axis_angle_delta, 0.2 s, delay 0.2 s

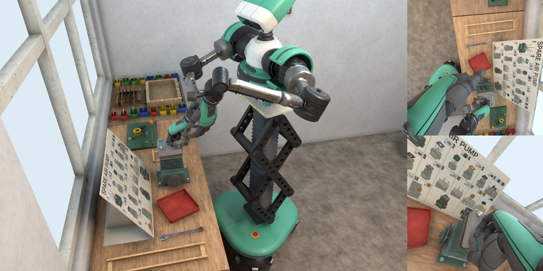R 486 109 195, 0 1 -100, 90 -43 0, 3, tips 18 34 106, 18 57 108, 7 45 63, -10 42 56, -22 42 51. L 501 302 450, 32 -85 -41, 8 -41 91, 10, tips 69 -88 87, 29 -109 120, 5 -116 127, -18 -110 121, -41 -93 104. Base. Camera 838 1257 1057, -31 -77 -56, -91 40 -4

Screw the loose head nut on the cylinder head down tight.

right position: 0.1 0.0 0.0; rotation: 0.00 0.00 1.00 37.6; gripper: 0.6; thumb: 0.0 -0.3 0.0; index: 0.0 0.2 0.0; middle: 0.0 0.0 0.0; ring: 0.0 -0.1 0.0; little: 0.0 0.0 0.0
left position: 0.0 0.0 0.0; gripper: 1.0; thumb: -0.1 0.1 0.0; index: 0.0 0.0 0.0; middle: 0.0 0.0 0.0; ring: 0.0 0.0 0.0; little: 0.0 0.0 0.0
base: 0.0 0.0 0.0
